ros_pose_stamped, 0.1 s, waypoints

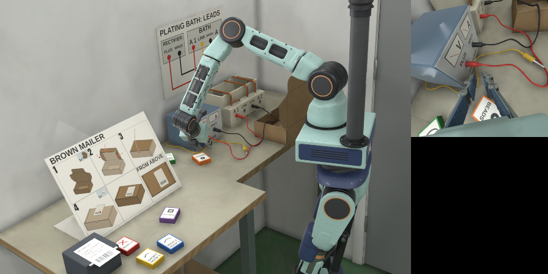R 520 -74 36, 6 -72 -69, -100 -6 -2, 21. Base. Camera -263 1684 993, 37 -82 -43, -93 -37 -8
pose: {position: {x: 0.5203, y: -0.0741, z: 0.0358}, orientation: {x: 0.669, y: -0.632, z: 0.290, w: 0.262}}
gripper: {position: 0.0206}
base: {forward: 0.0000, left: 0.0000, turn_left: 0.000}

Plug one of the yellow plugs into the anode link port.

pose: {position: {x: 0.5220, y: -0.0792, z: 0.0326}, orientation: {x: 0.667, y: -0.631, z: 0.294, w: 0.264}}
base: {forward: -0.0002, left: 0.0003, turn_left: 0.000}
